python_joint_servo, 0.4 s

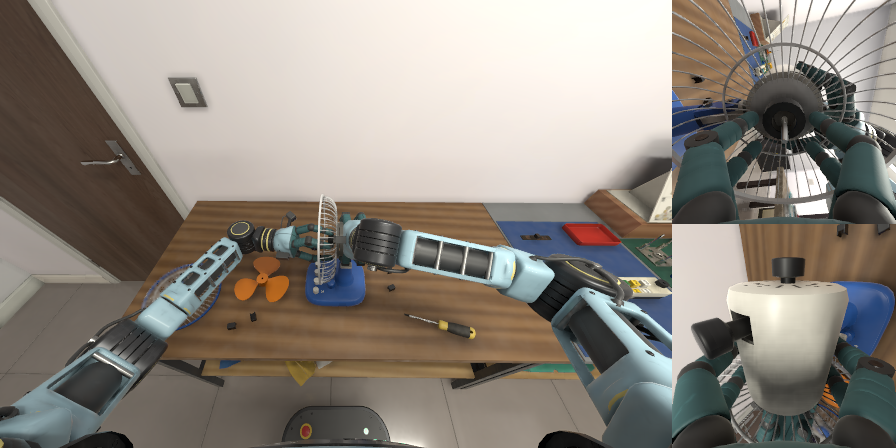R joints 61 33 -76 121 -151 86 79, 498 -34 236, 65 14 -75, -76 1 -66, 81, tips 19 -46 131, 19 51 131, -19 51 131, -19 -47 131. L joints 31 28 -38 75 129 -72 77, 483 21 225, -10 -99 -2, -18 0 98, 51, tips 19 33 131, 19 -34 131, -19 -33 131, -19 33 131. Torso joints 781. Base. Head 0 47. Camera 135 2 680, 68 0 -73, 0 -100 0
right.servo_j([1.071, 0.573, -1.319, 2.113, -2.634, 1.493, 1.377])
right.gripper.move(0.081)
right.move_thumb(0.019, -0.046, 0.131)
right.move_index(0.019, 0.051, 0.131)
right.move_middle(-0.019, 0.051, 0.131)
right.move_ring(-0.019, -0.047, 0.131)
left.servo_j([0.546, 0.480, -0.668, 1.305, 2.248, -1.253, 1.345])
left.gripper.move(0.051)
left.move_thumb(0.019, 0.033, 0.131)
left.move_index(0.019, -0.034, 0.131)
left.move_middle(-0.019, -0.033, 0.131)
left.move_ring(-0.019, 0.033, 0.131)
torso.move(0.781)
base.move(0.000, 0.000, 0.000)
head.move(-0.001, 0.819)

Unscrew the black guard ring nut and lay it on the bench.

right.servo_j([1.073, 0.575, -1.318, 2.118, -2.632, 1.499, 1.375])
right.gripper.move(0.066)
right.move_thumb(0.019, -0.008, 0.124)
right.move_index(0.018, -0.010, 0.113)
right.move_middle(-0.020, -0.012, 0.113)
right.move_ring(-0.020, 0.011, 0.112)
left.servo_j([0.483, 0.411, -0.533, 1.322, 2.046, -1.252, 0.333])
left.move_middle(-0.019, -0.034, 0.131)
left.move_ring(-0.019, 0.032, 0.131)
